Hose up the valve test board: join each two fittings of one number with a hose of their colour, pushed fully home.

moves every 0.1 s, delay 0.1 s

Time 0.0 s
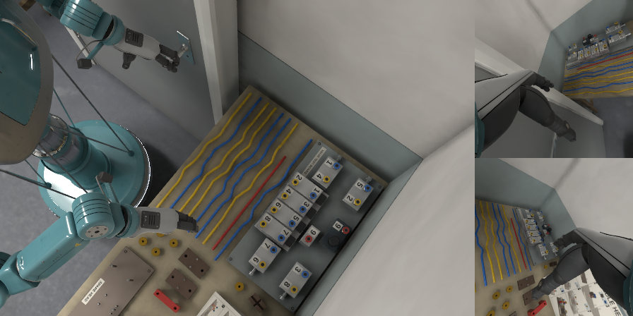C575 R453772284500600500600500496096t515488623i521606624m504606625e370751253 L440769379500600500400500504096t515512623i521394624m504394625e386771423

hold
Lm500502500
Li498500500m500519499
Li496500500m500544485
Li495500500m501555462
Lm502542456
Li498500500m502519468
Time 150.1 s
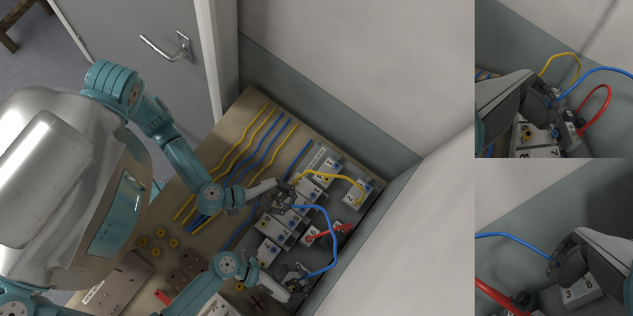C575 R538823257588532536538500408000t517539607i519555610m507545563e434790218 L531822300580531449446503416000t518460607i519444608m506455563e435813363

R514504509501500497500 L532505498497497500500e529494491
R512509509 L520510503498498501500e517496497
R508512506 L510513505e508498501
R504509503 L503509503
L500503501
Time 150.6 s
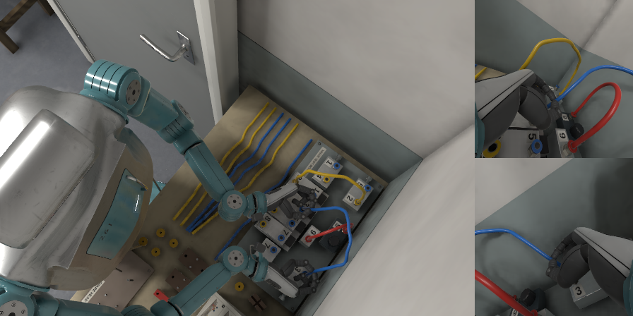C575 R543826260588529536538500408000t517539607i519555610m507545563e437790226 L543826300582530451449500414000t518460607i519444608m506455563e449811358

hold
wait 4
L499500501
hold
hold
hold
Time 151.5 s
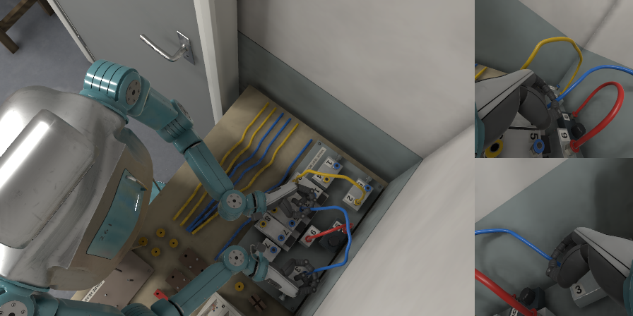C575 R543827260588529536538500408000t517539607i519555610m507545563e437790227 L543827300582530451449500414000t518460607i519444608m506455563e448811359

hold
hold
hold
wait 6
R500503500 L500503499
R499506500 L499506498
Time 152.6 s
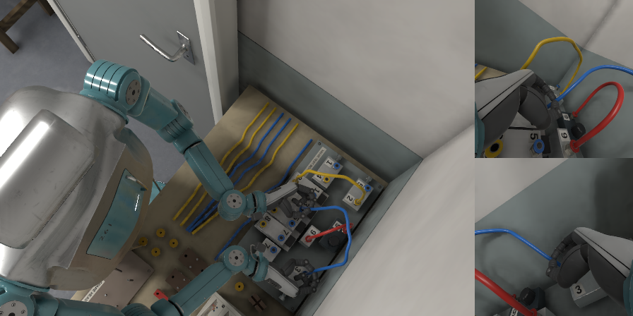C575 R543827260588529536538500408000t517539607i519555610m507545563e437790227 L543827300582530451449500414000t518460607i519444608m506455563e448811359

R499507500 L499506498
R500506500 L500506499
R501505500 L501505500
R501504501 L501504500
R501504500 L501503499
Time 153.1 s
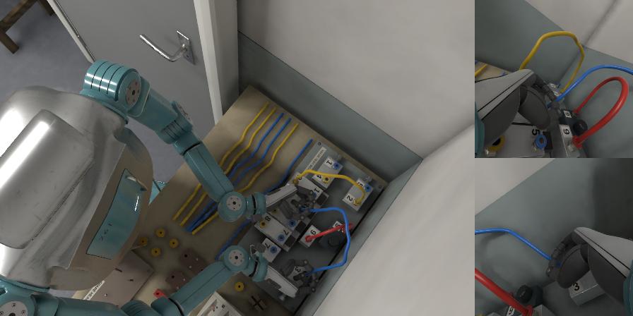C575 R544830260588529536538500408000t517539607i519555610m507545563e437791230 L543830299582530451449500414000t518460607i519444608m506455563e448811358

R501503500 L501503499
hold
R501502500
hold
hold
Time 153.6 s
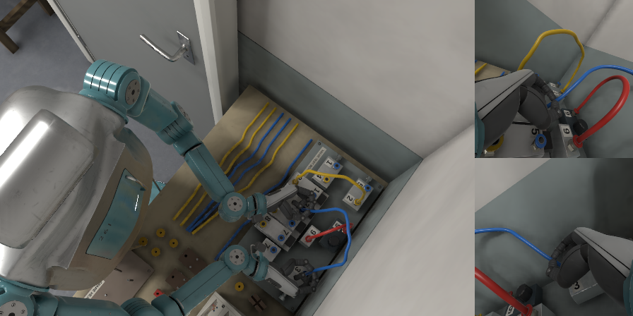C575 R544830261588530536538500408000t517539607i519555610m507545563e438791230 L543830299582530451449500414000t518460607i519444608m506455563e449811357

R498502499501500499500 L498502501499500499500t505473477i507527477m500499500
R496501497501500498500t505525481i506474479m500500499 L496501502t504476481i506524481
R493501496501500497500t504522484i505477482 L493500504499500498500t503479485i505522485m500499499
R490500495502500496500t503518488i504480486 L491500505498500497500t503482488i504518488
R488501494502500495500t503517489i504482487 L489501506498500496500t502484490i503516490
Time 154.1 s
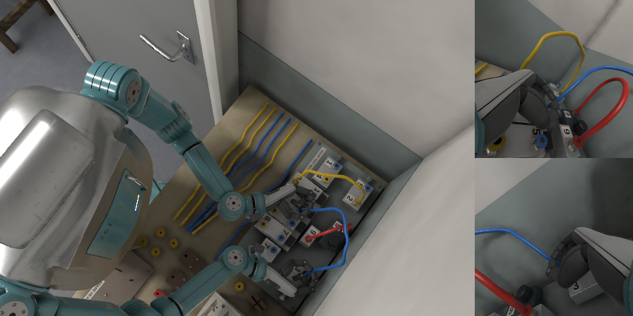C575 R543830260589527537538500408000t517539607i519555610m507545563e437791229 L542830300583528451449500414000t518460607i519445609m506455562e448811358

R488502494502501495500t502516490i503484489 L488501505498500496500t502485490i503515490
R491503495t502515490 L491502504t502486491i503515491m500501501
Rt502515491i503485490 L496502502i502514491
R498502498500500500500t502514491 Lt501486492
Rt502514492i503486491 Lt501487492i502513492
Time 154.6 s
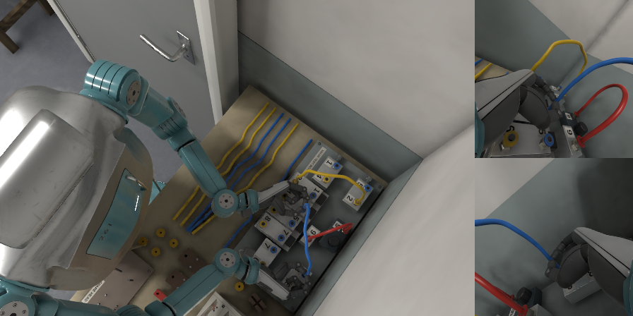C575 R539829259591520537538500407000t518538608i519554610m507545562e434793226 L539829302584521450449500414000t518461608i519445609m506455562e445812361

Lt501487492
hold
hold
R499502499
R499503499t503521486i505480485m500500502 L499503501t502480486i502519486m500500501
R499506499t504529477i507473475 L499505501t504472477i505526477
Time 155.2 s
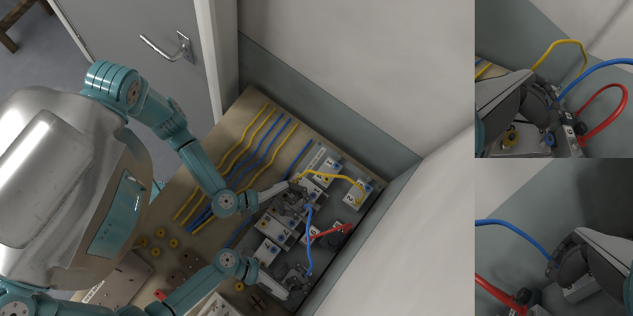C575 R539829258591519537538500407000t518538608i518554610m507545562e434794226 L539829301584522450449500414000t518461608i520445609m506455563e445812361

R498508499t505531474i508472472m500500501 L499507501t505470474i506528474
R498509499i508471472 L498509501
R498509498m500500499 L498510501m500500499
R499506498500500501500
hold
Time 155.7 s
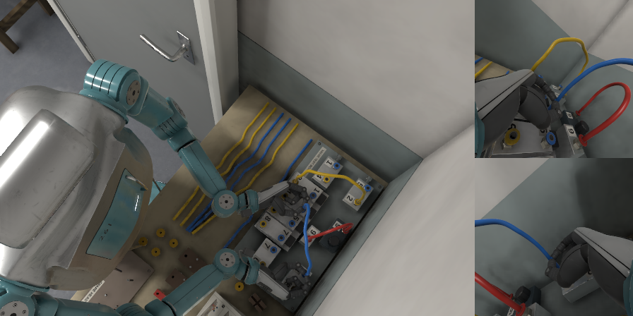C575 R539830258591519537538499407000t518538608i519555610m507545563e434794227 L539830302584521450449500414000t518461608i519445609m506455563e445812360

hold
hold
hold
R499503499 L499503500
R500501500 L500501500
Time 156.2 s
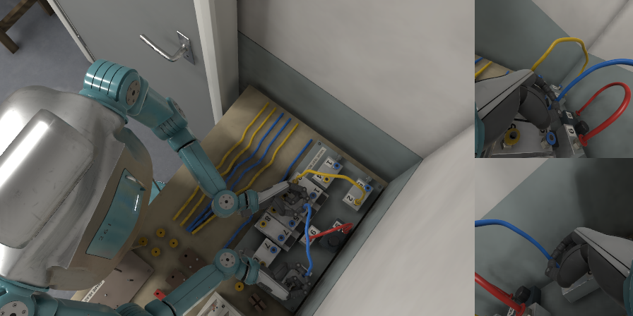C575 R539830258591519537538500408000t518539608i519555610m507545563e434794227 L539830302584521450449500414000t518461608i519444609m506455563e445812360

Rt503523482i505477480m500499502 L500500500t504477482i505522482m500500503
R500501499t501508493i502493492m499499506 Lt501493493i501507493m500501506
Rt500496499i500505497m499499510 Lt500505499i499495498m500501510
Rt499493499i499507497m500499509 Lt500507500i499493499
Rt499493500i499507499 Lt500508501i499493500m500500505
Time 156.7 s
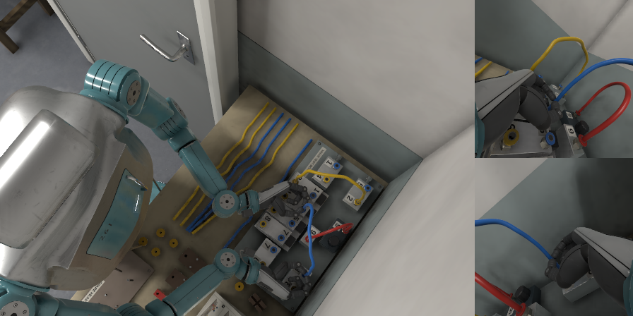C575 R539831259591520537538500407000t518537606i519557607m506544571e434794227 L539830301584522450449500414000t518463606i518442607m506457570e445812360

Ri499504500m500500502 Lt500504500i500497500m500500502
Rt500499500 Lm500500502
R500499500i500500501 L501500500i500501500m500500501
R503496501i500499501 L503497499
R506493502 L506495498
R506495502 L505496499
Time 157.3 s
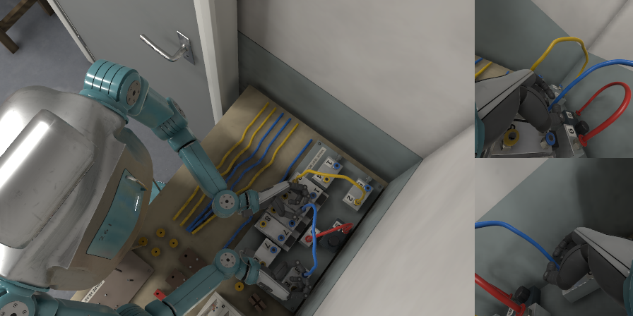C575 R539830258591520537538500407006t518532606i518562608m506543574e434794227 L539830301584522450449500414006t518468606i518438608m506457574e445812360

hold
hold
Rt500502500i500497500 Lt500498500i500503500
Rt500505500i500495500 L500500500t500495500i501505500
Ri501495500 Li501505500
Ri501494500 Li501505500
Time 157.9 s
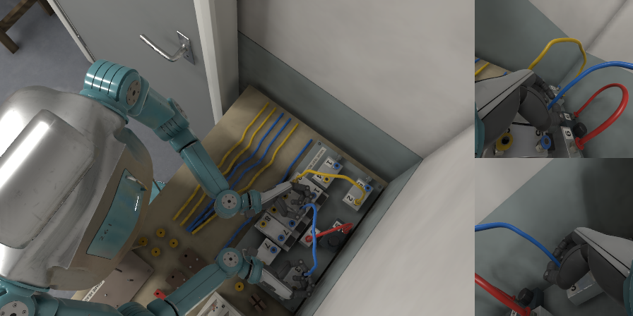C575 R541829259591520537538500407003t518534606i518559608m506543574e435793228 L541829301584522450449500414003t518466606i518440608m506457574e446812360

Rt500502500i501494500 Li500505500
Rt500500499i500494499 Li500505500
Rt500499499i500498498 Lt500503499i501506499
Rt501509494i502489493m500500498 Lt500496497i501506496
Rt501516491i503485489m500500497 Lt502487493i503512492m500500497
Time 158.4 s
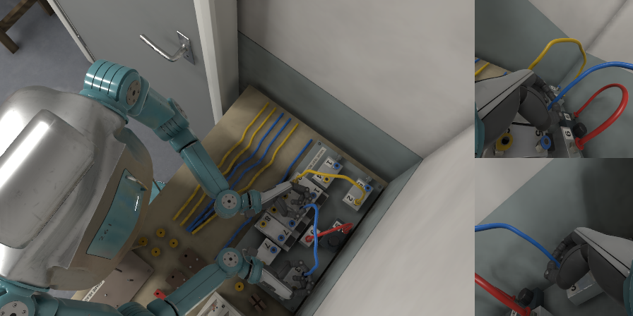C575 R541829259591520537538500407000t518534607i519554609m506543574e435793228 L541829301584522450449500414000t518466607i519445609m506457574e446812360

Rt501515492i503485490m500500497 Lt502483491i503513490
Ri502486491m500500497 L500501500i503513491m500500497
R499505500m500500497 L500505500t501485492m500500497
R499510500m500500497 L499510500i503514491m500500497
Rt501516491i503485490m500500497 L499510500t502483491i504515490m500500497
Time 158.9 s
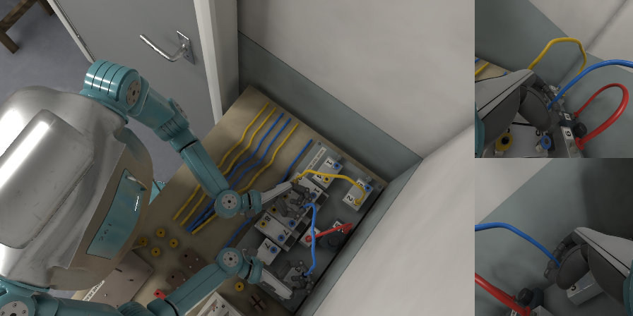C575 R541829259591520537538500407000t519535606i519553608m506543570e435793228 L541829301584522450449500414000t518464606i519446608m506457571e446812360

Rt502519489i504482487m500500497 Lt502480488i504518487m500500497
R500508498t502522487i505480485m500500497 Lt503478486i505520485m500500497
Rt502524485i505478483m500500497 Lt503475484i505522483m500500497
R500508498t503527481i506475479 L500509500t503472480i506525479m500500497
R500513496t503528480i506475478m500501498 L501513501t504472480
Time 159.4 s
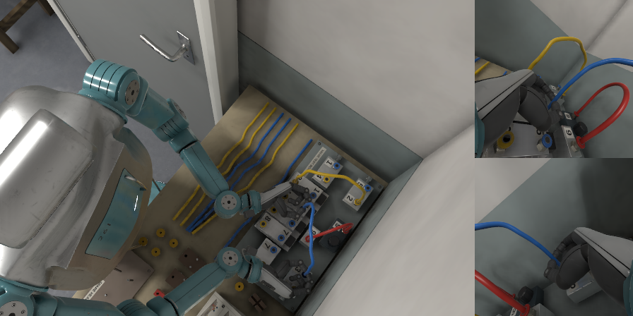C575 R541830260591519537538500408000t519536605i519553607m506543565e435793229 L540830301584521450449500414000t518464605i519446607m507456566e446812359

R500517495 L501517501m500499498
R499520495i506475479m500501499 L501520500
R499522496t503527482i506475480 L500521499m500499499
R499521495 L501517501
R499516494 L501516503
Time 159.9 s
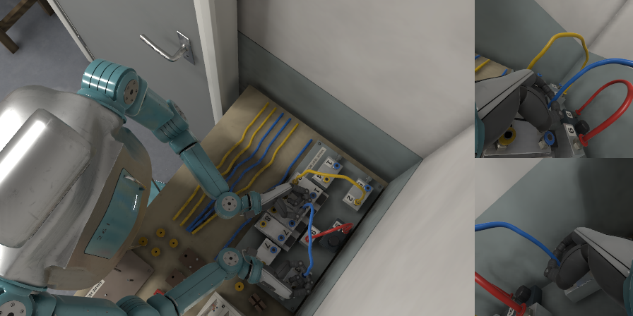C575 R541832259591519537538499408000t519537604i519553606m506545563e435793232 L541832301584521450449501414000t519463604i519446606m507455563e446811358

R499516494
R498516495 L500516502
hold
hold
R498508496e499500495 L500508502e501500503
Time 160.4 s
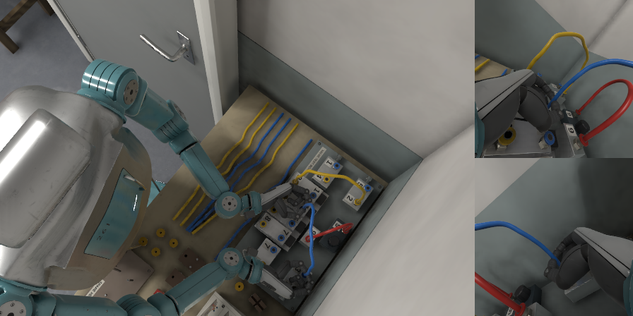C575 R541832259591519538538500408000t519537604i519553606m506545563e435793232 L541832301584521450449501414000t519463604i519446606m507455563e446812358

R497501497e499499490 L500501501e501500505
R498498498 L499498501
R498496499t503527481 L499496501
hold
Lt504474481
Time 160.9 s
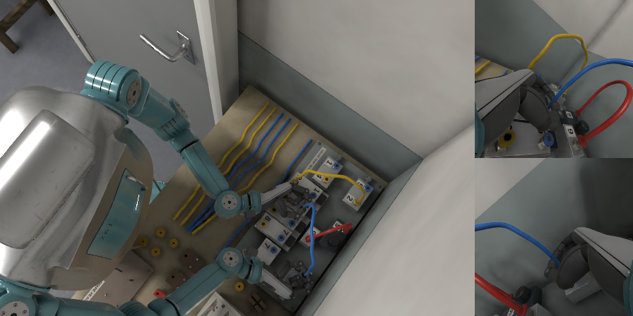C575 R541831259591521537538500407000t519537605i519553607m506545563e435793229 L541831301584523450449500414000t518463605i519446607m507455563e446812360

Ri506474478 Lt503477485i505522483m500499499
L499499500t502480488i504520487m500499498
Rt503528480 Lt501484491i503516490m500499498
R499501500 L500500500t501486493i503514492
R499502500t503527480i506474478 L500502500i503514491m500500501
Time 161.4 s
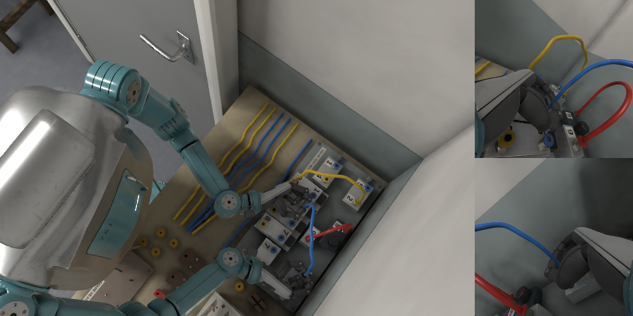C575 R541831259591520537538500407000t519537605i519553607m506545563e435793229 L540831301584522450449500414000t518464606i519446608m507454561e446811360

Rt502520488i504481486m500500502 Lt501490495i502508494m500501503
Rt500506497i501498496m500499507 Lt500500499i500497498m500500507
Rt499493501i499511500m500499507 Lt499507502i498489500m500501508
Rt499491501i498512500m500500506 Lt499509502i498488500
Rt499490502i498512501m500500506 Lt499509502i498490500m500500506
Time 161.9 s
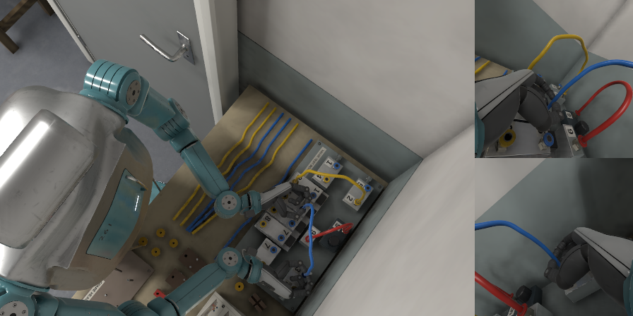C575 R541831259591520537538500407002t518534605i519559607m506544569e435793229 L540831301584522450449500414005t518467606i519440607m507455568e446811360

Rt499495501i499505501 Lt500503499i499497500m500501505
Rt500499500i500501500 Lt500500499
R499499499t500501500i500499500 L499500500
R492496497 L492498502
R484492494i500499500 L485495503501500499500
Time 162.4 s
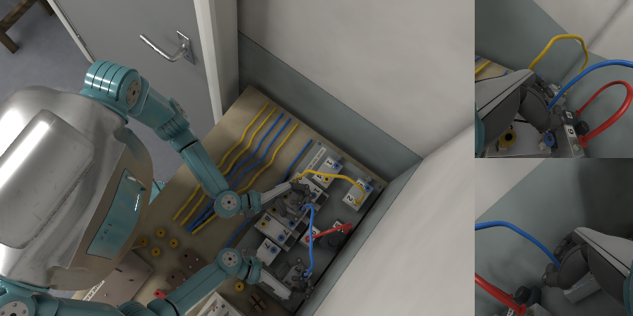C575 R540831259591520537538500407012t518528606i518566608m506544574e435793229 L540831301584522450449500414012t518472606i517434608m507456574e446811360

R482488492498498500500 L483493500505501496500
R485485494495495499500 L486492496509502492500
R490484496493493499500 L490493492512504490500
R493484497492492500500 L492493489513504489500
R494481497492492500500e498488475 L493493486514504489500
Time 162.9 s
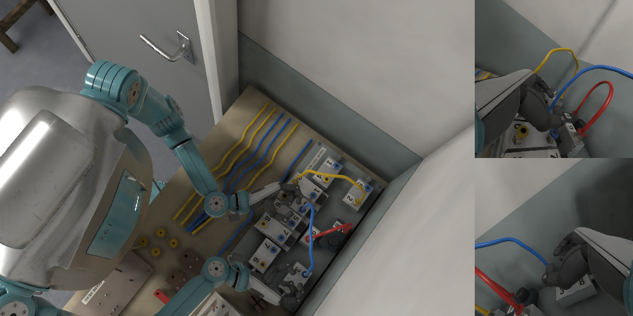C575 R532824256588523542544493411011t518528607i518566608m506544574e429793216 L533827300584519450446518417012t518472606i517434608m507456574e443812363

R494480497493493500500e499487477 L494492484513504490500
R496487498496495500500e500492485 L497495489508503494500
R499496500
hold
hold
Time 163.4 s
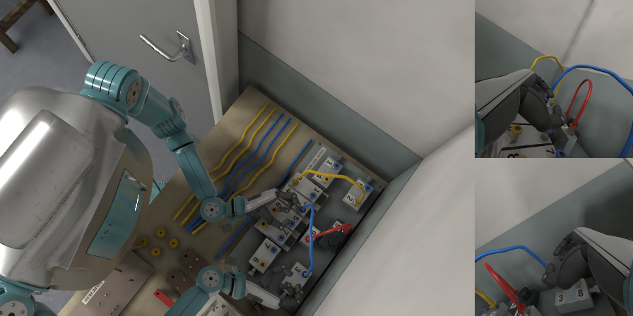C575 R530817255584527547552486416011t518528607i518566608m506544574e429789206 L531824295584517449446536424012t518472606i517434608m507456574e444812361

B499500500
B494501504
B484502511
B472504518
B460505524
B451506530
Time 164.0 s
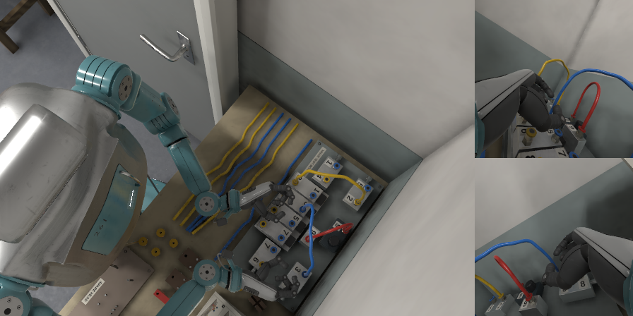C575 R526818262582527550555486417011t518528607i518566608m506544574e426789211 L526825302585517451448536422012t518472606i517434608m507456574e437812366

B445506535
B440506538
R499500500 B437507540
B436507541
B438506540
